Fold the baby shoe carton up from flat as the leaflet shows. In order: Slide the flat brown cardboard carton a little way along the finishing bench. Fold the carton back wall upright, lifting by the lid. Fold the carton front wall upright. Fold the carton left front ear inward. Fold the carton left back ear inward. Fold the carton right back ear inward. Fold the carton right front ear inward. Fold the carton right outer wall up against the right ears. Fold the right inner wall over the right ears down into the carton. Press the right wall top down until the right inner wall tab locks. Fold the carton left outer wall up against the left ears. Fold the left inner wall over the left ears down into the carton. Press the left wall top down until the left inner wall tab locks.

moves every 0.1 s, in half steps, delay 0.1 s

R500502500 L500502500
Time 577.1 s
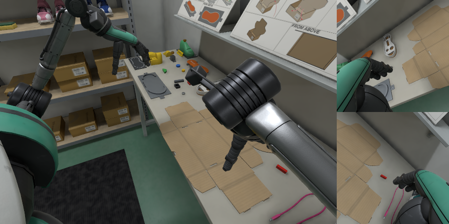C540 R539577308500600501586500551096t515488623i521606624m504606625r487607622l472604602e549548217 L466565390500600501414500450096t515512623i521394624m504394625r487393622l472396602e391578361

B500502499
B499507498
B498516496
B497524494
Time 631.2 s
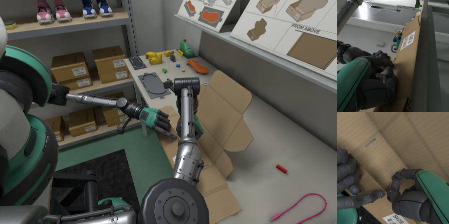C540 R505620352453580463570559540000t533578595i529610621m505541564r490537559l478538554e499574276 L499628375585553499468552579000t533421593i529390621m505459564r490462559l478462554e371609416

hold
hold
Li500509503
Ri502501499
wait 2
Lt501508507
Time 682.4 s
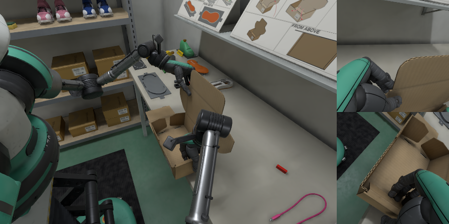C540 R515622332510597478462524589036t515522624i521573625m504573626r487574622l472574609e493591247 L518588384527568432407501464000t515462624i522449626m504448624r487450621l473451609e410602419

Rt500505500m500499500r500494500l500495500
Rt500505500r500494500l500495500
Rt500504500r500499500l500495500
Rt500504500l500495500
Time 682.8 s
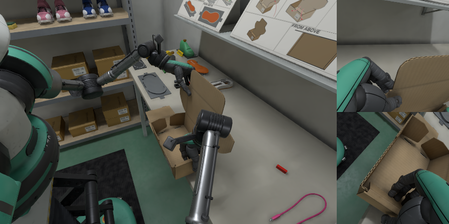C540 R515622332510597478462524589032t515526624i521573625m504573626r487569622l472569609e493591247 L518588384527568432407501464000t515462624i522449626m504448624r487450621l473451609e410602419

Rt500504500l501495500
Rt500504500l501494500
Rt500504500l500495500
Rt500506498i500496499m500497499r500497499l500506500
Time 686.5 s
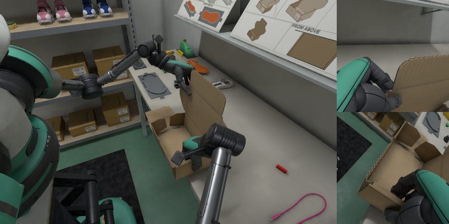C540 R516622330503600491461509592015t515538622i521568625m504568625r487567622l472567609e490593242 L518588384527568432407501464000t515462624i520449626m504448624r487450621l472452609e410602419

Rr500501500l500502500
Rt500499500i500501500m500501500r500501500l500503500 Lt497485494r501502499l500502499
Rt500499500i500501500m500501500r500502500l500503500
Rt500495500i500504500m500504500r500504500l500506500
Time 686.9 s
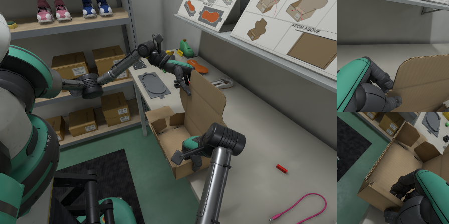C540 R516622330503600491461509592021t515535623i521571625m504571625r487570622l472569609e490593242 L518588384527568432407501464000t515462624i520449626m504448624r488450621l472452609e410602419

Rt500488501i500505500m500505500r500504500l500506500
Rt500488501i500505500m500505500
Rt500491501i500504500l501502500
Ri500502500r501500500 Lr500501500l501501500
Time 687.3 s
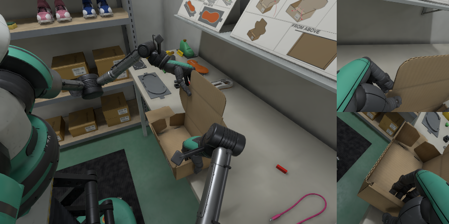C540 R516622330503600491462509592037t515525624i521576625m504576625r487574622l472575609e490593241 L518588384527568432407501464000t515462624i520449626m504448624r488450621l472452609e410602419

R499504502498500499500i500499500m500499500
R498504504496500498500i500497500
R498504504496500498500t500499500i500496500r500499500
R498502504496500498500i500496500
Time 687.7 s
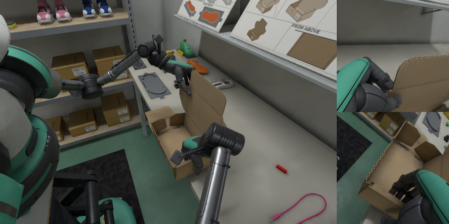C540 R515622330504599490462511592039t515522624i521576625m504576625r488574622l473575609e491593242 L518588384527568432407501464000t515462624i520449626m504448624r488450622l472452609e410602419

R498502504495500497500r500499500
R498502504495500497500i500497500e508490506
R498504504495500497500m500498500
Rm500497500
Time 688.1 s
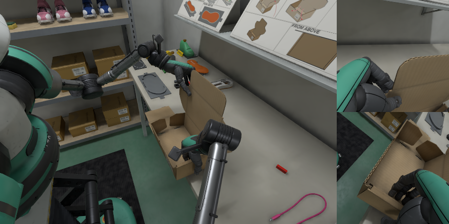C540 R515622331506599487462514591038t515522624i521573625m504576625r488573622l473575609e492592243 L518588384527568432407501464000t515462624i520449626m504448624r488450622l472453609e410602419

R499502502496500498500i501498500m500497500
hold
hold
hold
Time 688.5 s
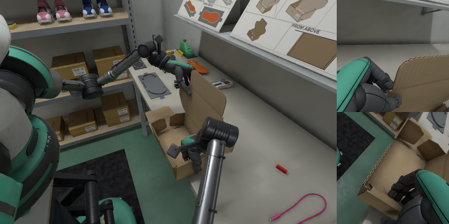C540 R515622331507599485462516591036t515521624i522572625m504573625r488573622l473575609e492592244 L518588384527568432407501464000t515462624i520449626m504448624r488450622l472453609e410602419

Rt500503500i499500500m500496500r500495500l500497500
Rt500504500m500495500l500496500 Lt498486495i500511496m500502499r500502499l502501499
Rm499500500r500495500
Rt500503500l500496500
Rt500503500m500502499r500500499l500495500
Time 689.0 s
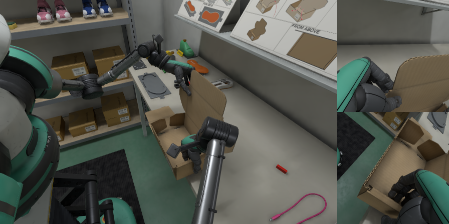C540 R515622331507599485462516591032t515525624i521572625m504572626r488569622l473572609e492592244 L518588384527568432407501464000t515462624i521449626m504449624r488450621l473453609e410602419

Rt500503500l500495500
Rt500503500l500495500
Rt500503500r499500500l500495500
Rt500503500r500501500l500494500
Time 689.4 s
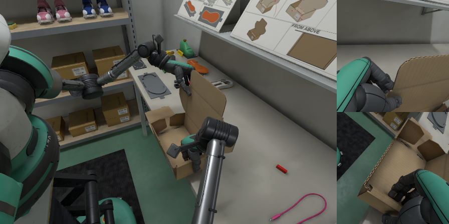C540 R515622331507599485462516591029t515528624i521573625m504573625r488570621l472566610e492592244 L518588384527568432407501464000t515462624i521449626m504449624r488450621l473453609e410602419

Rt500503500l500494500
Rt500503500m500501500l500494500
Rl500499499
Rt501506498i500496499m500498500l501509499
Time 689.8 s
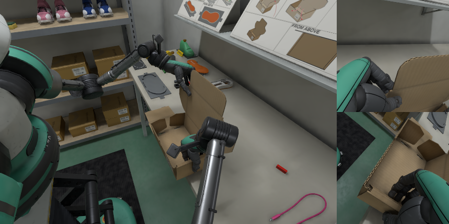C540 R515622331507599485462516591027t515531624i521573625m504574625r488571621l472560610e492592244 L518588384527568432407501464000t515462624i521449626m504449624r488450621l473453609e410602419

Rt502518494i500489498m500495499r500498500
Rt503528488i500483496m500492498r500497499
R501502503t503527488m500493498r500496499
R500502504504500502500t502523490i500486496m500494499l500499500
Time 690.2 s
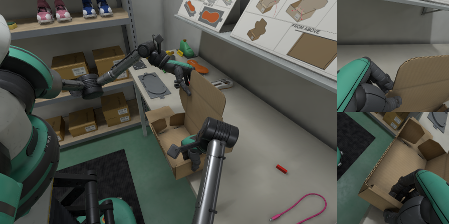C540 R515622331507599485462517591012t517540622i521566624m504568623r488569621l473569609e492592244 L518588384527568432407501464000t515463624i521450626m504449624r487450621l473452609e410602419

R499500502507498504500i499485495m500495499
R501500498509498504500t501519491r500498500
R501500498509500504500t501520491i499485495m500495499l500499500
R504500497511500505500 Lm500501499l500501499
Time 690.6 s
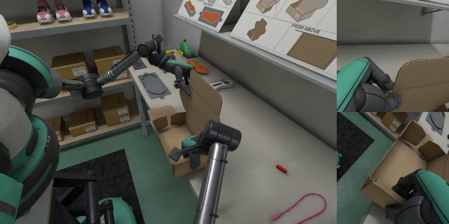C540 R515622330504599490461511592008t516543621i520566624m504566624r488566620l473568609e491593242 L518588384527568432407501464000t515463624i521450626m504449624r487450621l473452609e410602419

R502500496512500503500t501518492i500484495r500499500
R502502496512500503500t501518492m501494498r500498500l500499500
R503502495509500504500i500482494m501493497
R503502495509500504500
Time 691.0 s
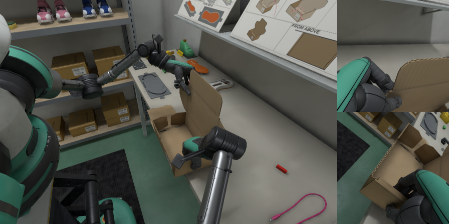C540 R516622330502600496461504592007t516544621i521566625m504566624r488565621l473568609e489594239 L518588384527568432407501464000t515463624i521450626m504449623r487450621l472452608e410602419

hold
Rt500517492m500493497r500497499l499499500
hold
hold
Rt500516493m500492497l500498500
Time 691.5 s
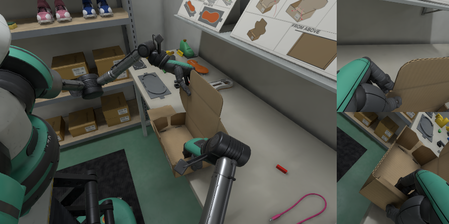C540 R516622330500600499461501592006t516544621i521565625m504565624r487565621l472565609e489594238 L518588384527568432407501464000t515463624i521450626m504449624r487450621l472452608e410602419

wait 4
Rt500516493l500499500 L501506498t499490497i499507498m500501500r500501499l501501500
L501504498t500498499i500502499m500501500r500501500l501500500
Lt500501500i500499500m500499500r500499500l500499500
Lt500501500i500498501m500498500r500498500
Lt500501500i500493502m500497500r500497500l499497500
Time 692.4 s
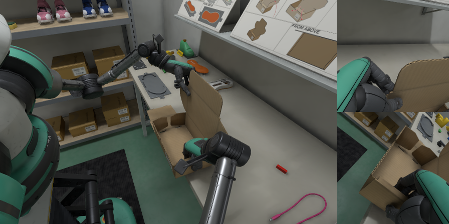C540 R516622330500600499461501592006t516544621i521565625m504565624r487565621l473564609e489594238 L518588384527568432407500464001t515466625i521451625m504448624r487449621l472451608e410602419

L498498504t500501500i500492502m500497500r500497500l499497500
L488470530504502500500t500506499i500490500m500492500r500492500l499493500
Rt500516493m501492496r501497499l500499500 L474444554509504500500t500510499i500487499m500487501r500487500l500483501
L456442545519508503500t500512500i500484499m500487502r500483500l500481501
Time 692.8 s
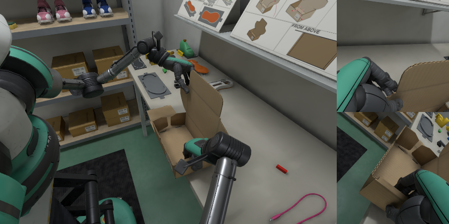C540 R516622330500600499461501592006t516544621i521565625m504565624r488565621l473564609e489594238 L516583389526570433406501465015t515470624i521441626m504440624r487441621l471443609e410599422

L446462516530510503500t500507500i500487499m500489501l500487501
R502502501500498500500 L442492478538514505500l501491500
R505502503500496500500t499515494 L443516452538514505500m500497500
R511502505500492500500 L448532439538514505500
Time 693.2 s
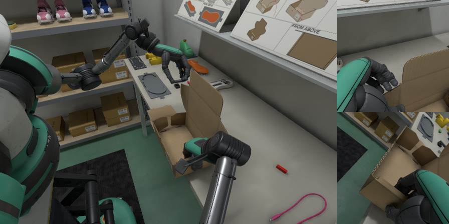C540 R516622330500600499460501592006t516544621i521565625m504565624r488564620l473563609e489594239 L504579388519584449404505473034t515477624i521428625m504429625r487429621l472427610e407593426

R513502506500490500500 L452536439538514505500
R514500507500488500500 L457538441538516505500
R516502508500488500500 L462538441538516505500
R516502508500490500500 L466540441538516505500
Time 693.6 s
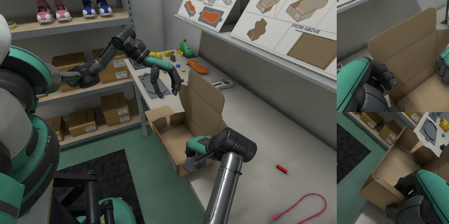C540 R519622331500600499453501588006t516543622i521564625m504564623r488564620l473563609e491594243 L495587377512595472401508485034t515478624i521428625m504429625r487428621l472426609e407592427

R513502506500492500500 L471544441538514505500
R510502503500494500500 L475546441538514503500
R507502504500494500500 L479544443534514503500
L487530463521510502500
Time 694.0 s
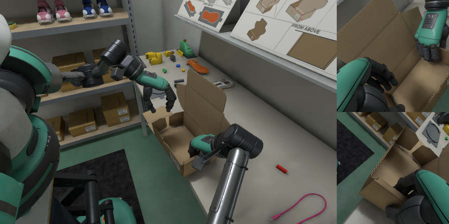C540 R521622332500600499449501586006t516543622i521564625m504564623r488564620l473563609e492593246 L490596366507600497400507497034t515478624i521428625m504429625r487428621l472426609e414592424

L494514484508504502500
hold
L500500500500500500500
Rm500491496r500497499
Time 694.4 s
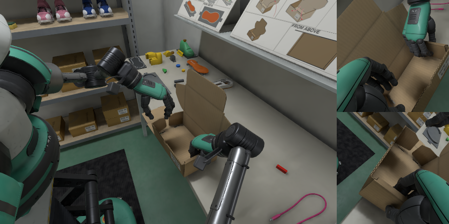C540 R522622333500600499448501586006t516543622i521564625m504564623r488564620l473563609e492593247 L490597364507600501400507499034t515478624i521428625m504429625r487428621l472426609e416592423

Lt504498500i500496501m500499500
Lt529484498i501480500m500486503r500495501l500499500
Lt548464485i503455491m500461502r499478502l497492499
Lt547446469i505441477m500441492r497456496l493479496
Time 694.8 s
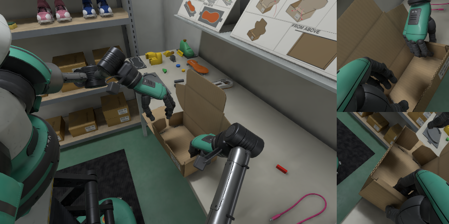C540 R522622333500600499448501586006t515543622i521564624m504564623r488563620l473563609e492593247 L490597364507600501400507499039t543464623i522407625m504413629r487421623l472424609e416592423

Lt520439457i504454476m500439479r496443483l490464486
Lt496451462m500462481r497455480l492465482
R500500500 Li501491492l495476483
Lt493490492i501498498m500498498
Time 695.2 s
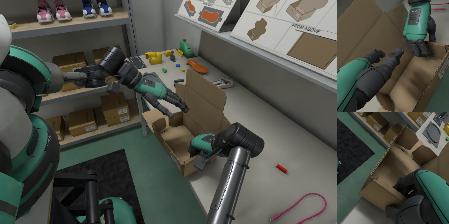C540 R522622333500600499448501586006t515543622i521564624m504564623r488563620l473563609e492593247 L490597364507600501400507499028t563400576i526361601m504354609r483363605l462384592e416592423

Lt496503505i502505505m500520511r500508506l499498498
Lt492511514i502518515m501576512r503551518l502523513
Lt483517517i502523517m501602475r506593493l511566508
Lt478518513i502518512m501579442r506587453l516578476
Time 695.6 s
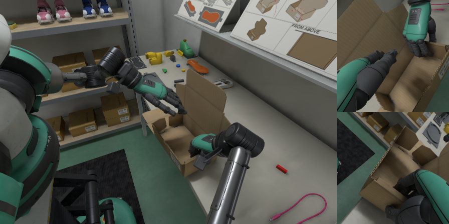C540 R522622333500600499448501586006t515543622i521564624m504564623r488563620l473563609e492593247 L490597364507600501400507499000t548411591i528380616m505447607r487437614l469427604e416592423

Lt482512506r505548438l512555453
Lt489507502i500508504l508518459
Lm500499493l503501485
Lt499502500l501499495
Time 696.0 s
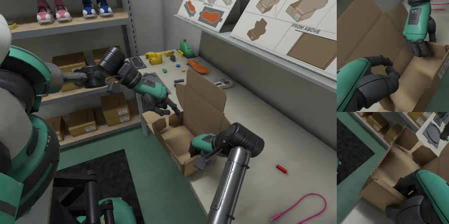C540 R522622333500600499448501586006t515543622i521564624m504564623r488563620l473563609e492593247 L490597364507600501400507499000t533420594i529389621m505460565r490463560l478463557e416592423

L495512478506502501500l500499497
L488528438519506503500
L491540404527510504500
L507540390530510503500t499501500
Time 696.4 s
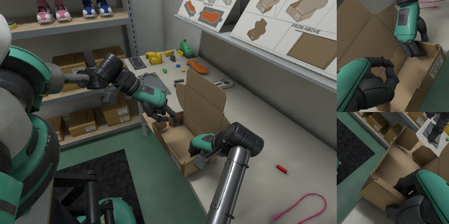C540 R522622333500600499448501586006t515543622i521564624m504564623r488563620l473563609e492593247 L488601354505599511400505503000t533422594i529390621m505460564r490463559l478462555e425593417

L527538395521508502500
L546538407511504501500e573496422
L544532432
Rt501517493m501491495r500496499l500499500 L526516466
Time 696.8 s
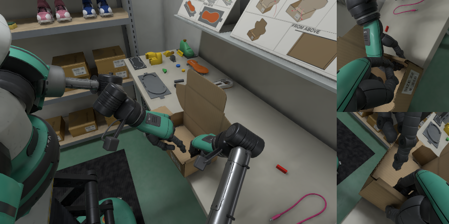C540 R522622333500600499448501586006t515543622i521564624m504564623r488563620l473563609e492593247 L497609335504598521400503506000t532422594i529390621m505460564r490463559l478462554e440593402

hold
hold
hold
Rt500515494i499487496m500492497l500501500 L498508504
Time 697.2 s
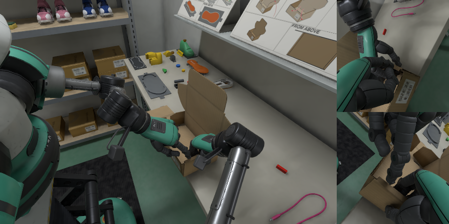C540 R522622333500600499448501586006t516543622i521564624m505563622r488562620l473562609e492593247 L497609335505598520400503506000t532422594i529390621m505460564r490463559l478462554e441593401

Rt499511496i499489497m500494497 L497514505
Rt499508497i500491497m500495498r500498499 L497520505
Rt499507498i500491497m500497499 L496522503
Rt499506498i500492497r500499500 L496522503
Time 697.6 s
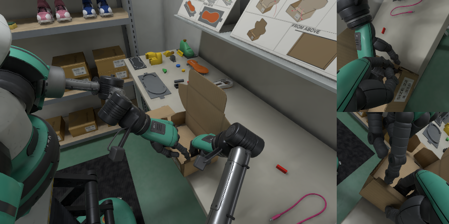C540 R522622333500600499448501586007t516541623i521564625m505563623r488562620l473563609e492593247 L496612335505598520400503506000t532422594i529390621m505460564r490463559l478462554e439595402

Rt499506498i500493498m500498500r500501500 L495520502
L494526504
R501504498t500506498 L494530504
R501506498m500498499r500502501 L496532505i501505502
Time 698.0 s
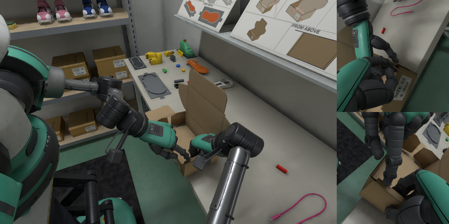C540 R521622333501600499448501586008t515540623i521564625m505563623r488563620l473563609e492593247 L495613335508598519400507507000t532422594i528385619m505460564r490463559l478462554e437596403

Rt500505498i500494498 L498532504
L500532504i502507503
R502506501m500499500 L502532505i502511504
Ri500495499 Li502513505
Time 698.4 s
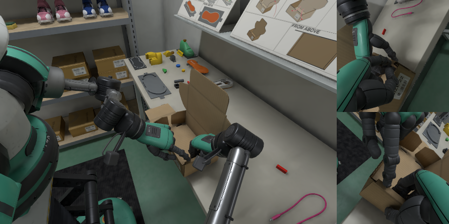C540 R521622332501600499448501586009t515539623i521563624m504563623r488564621l473563609e492593247 L495615335511598519401510507000t532422594i529380617m505460564r490463559l478462554e436597404

R502506501t501507498 Li501515506
Ri500496499 Li501518507
L502528505i501519507
Li500520508
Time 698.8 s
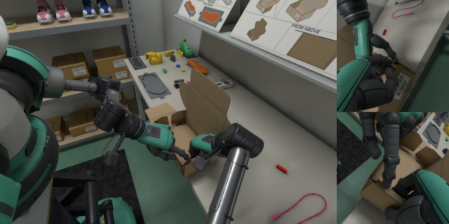C540 R521622332501600499448501586009t515539623i521563625m504563623r488564621l473563609e492593247 L495615335512598518401511507000t532422594i529382617m505460564r490463559l478462554e436597404

Rt502514495i500491498m500498499r500499500 L502524505i500521508
Rt503524489i500486495m500495498r500497499l500499500 L503516504i501522508
R502504501t503525488i499484494m500494497 L505508503i502519506
R502502501m500494498 L505502503i502520506
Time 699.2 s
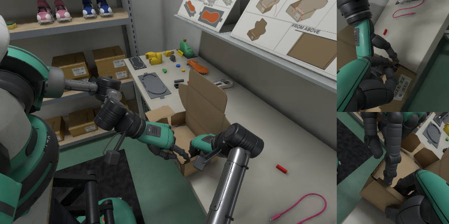C540 R522622332500600499448501586004t515543622i521562624m504562623r488562620l473562609e492593247 L495614336510598519401509506000t532422594i529386620m505460564r490463559l478462554e436596404

Rt503522490m500494498r500499500l500499500 L501502503i501519506
Rt503521490 Li500519505
hold
Ri500484494r500499500l500499500 L497512501
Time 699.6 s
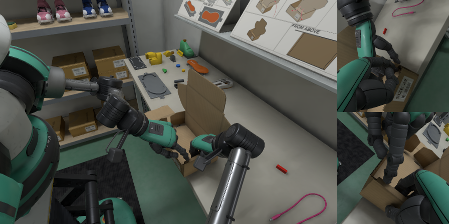C540 R521622332500600499448501585004t515543622i520562624m504562623r488562620l473562609e492593247 L496612336508598519400507506000t532422594i530392622m505460564r490463559l478462554e438596403

hold
Li498514503
Li498513503
hold
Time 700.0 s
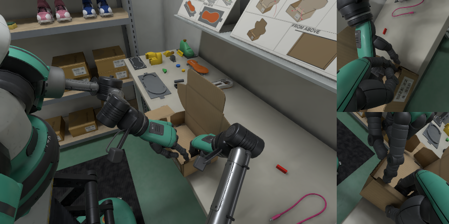C540 R521622332500600499448501585004t516543622i520562624m504562623r488561620l473561609e492593247 L496612335508598519400506506000t532422594i530393622m505460564r490463559l478462554e438596403

L494522504i498512503
L491530505
R502504501t502521490m500493497r500498500 L491536505i499512503
L493536505
R502504501 L496538505
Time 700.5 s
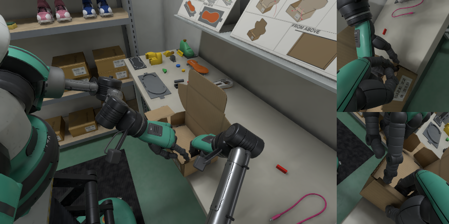C540 R521622332501600499448501586004t515543622i520562624m504561623r488561621l473561609e492593247 L495613335510598519401509507000t532422594i528388620m505460564r490463559l478462554e436597404

Rr500497499 L497538505
hold
hold
Li502518506
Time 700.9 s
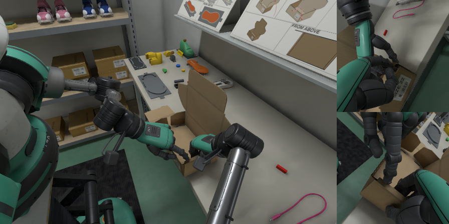C540 R521622332501600499448501586004t515543622i520562624m504561623r487561621l473561609e492593247 L495614335512598518401511507000t532422594i527386620m505460564r490463559l478462554e435597404

Li502519506
R502504501 Li502520506
Rt502516494i500488497m500495498 Li502521506
Rt502512496i500491497m500496498r501498499 Li502522506
R502506501t501509497i500492498m500497499 Li502523506
Rt501508497i500493498m501498499r500499500 Li502524506
Rt501508497i500494498
Rt501507497 Li502525506
Ri500495498m500499499
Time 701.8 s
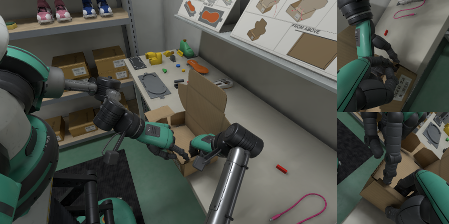C540 R521622333501600499448501586006t515541623i520562625m504562623r487560621l473561609e492593247 L495614336513598518401512506000t532422594i529388620m505460564r490463559l478462554e435597404

Rt501506498m500499500 Li501526506
hold
Li501527507
Ri500496499m500499500
Rt501504499i500497499m499500500 Li501528506
Rt501503500i501498500m500501501l499501500 Li501527506
Rt501501500i501499500m500502501 Li500528506
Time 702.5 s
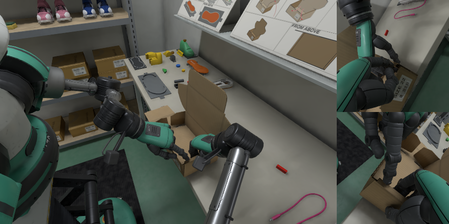C540 R521622332501600499448501586006t515541623i520562625m504562624r487560621l473561609e492593247 L495614336513597518401512506000t532422594i529388621m505460564r490463559l478462554e435597404

Rt501501500r500501500 L500536504i501527506
Ri500498500
hold
Ri500499500 L500536504i500526505
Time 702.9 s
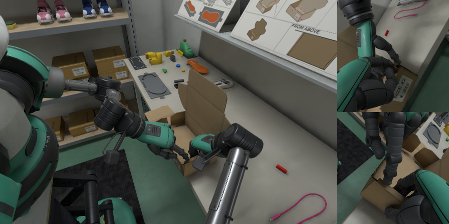C540 R521622332501600499448501586008t515540624i521563625m504563624r487561621l472562609e492593247 L496614336513597518401512506000t532422594i529389621m505460564r490463559l478462554e435597404

Rr500501501
Rt501501500
Li500526505
Rr500499500
hold
Rt501505498i500497499m500499500 L499532506
Rt501509497i499494498m500498500r500498499 L499524506i500526504e512492495
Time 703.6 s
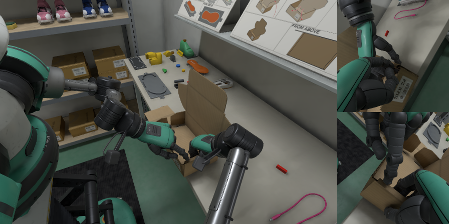C540 R521623332501600499448501586008t515540624i521563625m504563624r487561622l472562609e492593247 L496613336513597518401512506000t532422594i529390622m505460564r490463559l478462554e436597404

Rt501509497 L500516504
L498508504i499525504
L496500503
L497494501
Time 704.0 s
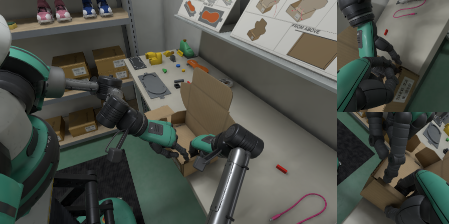C540 R521623332500600499448501585005t516542623i521562625m504562625r487561621l472562609e492593247 L496612336509598519401508506000t532422594i531398623m505460564r490463559l478462554e438595404

Ri500494498 L495490502504502511500i497520502
L490476502502506505500i501490499
L479478498501508503500i500485499
L469492496i500484498
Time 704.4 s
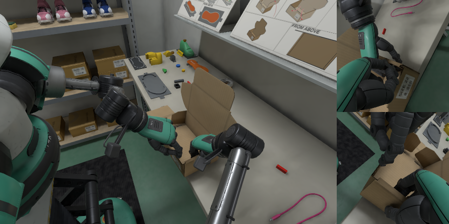C540 R522623333500600499448501586006t516542624i521562625m504562625r487561621l472562609e492593247 L494608336506598520401504510000t532423594i530405625m505460564r490463559l478462554e439594403

L463506493i499488497
L463512493i499490497
L467518495
L472528498
